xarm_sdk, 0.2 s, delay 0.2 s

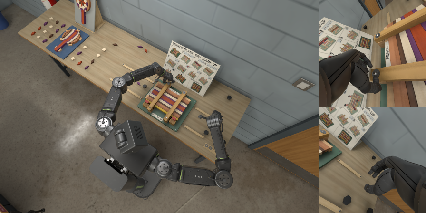R 523 -290 231, -1 0 -100, 100 0 -1, 27, tips 12 20 104, 20 59 105, 5 59 105, -8 34 56, -18 33 50. L 661 135 88, 0 0 -100, -50 86 0, 16, tips 14 -19 91, 14 -60 92, 5 -36 62, -8 -33 55, -18 -33 50. Base. Camera 4 -239 1355, 32 23 -92, 57 -82 0
right.set_servo_cartesian([523.4, -289.8, 230.7, -179.6, -0.1, 90.0])
right.set_gripper_position(282)
right.move_thumb(12.5, 19.7, 103.9)
right.move_index(20.0, 58.8, 105.5)
right.move_middle(5.0, 59.2, 105.2)
right.move_ring(-8.1, 34.1, 55.8)
right.move_little(-17.8, 32.5, 49.8)
left.set_servo_cartesian([660.8, 135.1, 88.1, -180.0, 0.2, -149.8])
left.set_gripper_position(173)
left.move_thumb(14.1, -19.2, 90.6)
left.move_index(14.4, -60.1, 91.7)
left.move_middle(5.2, -36.3, 62.3)
left.move_ring(-8.1, -33.4, 55.3)
left.move_little(-18.0, -32.7, 49.6)
base.move(0.0, 0.0, 0.0)

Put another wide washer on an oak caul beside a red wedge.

right.set_servo_cartesian([523.0, -289.7, 231.0, -179.6, -0.1, 90.0])
right.set_gripper_position(279)
right.move_thumb(12.6, 19.8, 104.0)
right.move_ring(-8.1, 34.2, 55.9)
right.move_little(-17.6, 32.5, 49.8)
left.set_servo_cartesian([639.8, 110.1, 143.2, -180.0, 0.0, -155.3])
left.set_gripper_position(136)
left.move_thumb(14.1, -21.7, 90.1)
left.move_index(14.4, -57.1, 91.2)
left.move_middle(5.2, -36.3, 62.4)
left.move_ring(-8.1, -33.3, 55.4)
left.move_little(-17.7, -32.6, 49.0)
base.move(-0.1, 0.0, 0.0)
